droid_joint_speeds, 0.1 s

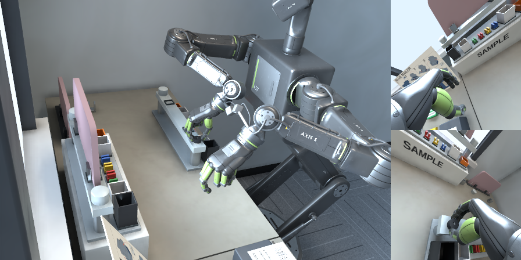R joints 97 5 -104 127 64 -104 140, 330 3 126, 0 -1 -100, 95 -32 0, 20, tips 14 29 124, 23 65 125, 7 64 125, -10 41 58, -21 40 52. L joints 79 87 -67 128 69 -76 49, 412 361 224, 0 1 -100, -99 -13 0, 51, tips 15 -14 124, 24 -80 125, 6 -80 125, -10 -41 66, -21 -39 60. Torso joints 357. Base. Camera 793 1056 879, -33 -78 -53, -94 33 10

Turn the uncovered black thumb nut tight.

[0.24, -0.32, -0.13, -0.60, 0.95, 0.02, 1.02, 0.95, 0.000, 0.000, 0.000, 0.000, 0.000, 0.000, 0.000, 0.000, 0.000, 0.000, 0.000, 0.000, 0.000, 0.000, 0.000, 0.00, -0.02, 0.00, 0.00, -0.01, -0.02, 0.01, 0.47, 0.000, 0.000, 0.000, 0.000, 0.000, 0.000, 0.000, 0.000, 0.000, 0.000, 0.000, 0.000, 0.000, 0.000, 0.000, 0.001, 0.000, 0.000, 0.00]
